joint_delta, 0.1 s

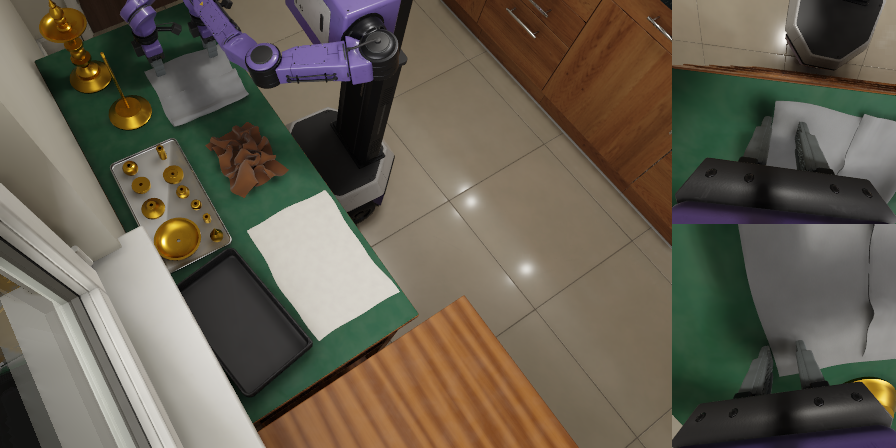R joints 113 37 44 92 93 69 -158, 541 -221 16, 0 3 -100, 0 100 3, 34. L joints 78 -23 87 63 -67 -106 120, 368 -219 15, -1 2 -100, 0 100 2, 34. Torso joints 692. Base. Camera 680 968 1335, -25 -33 -91, -87 49 7

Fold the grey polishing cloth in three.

R498500500499500498501500 L499500500501499501500500
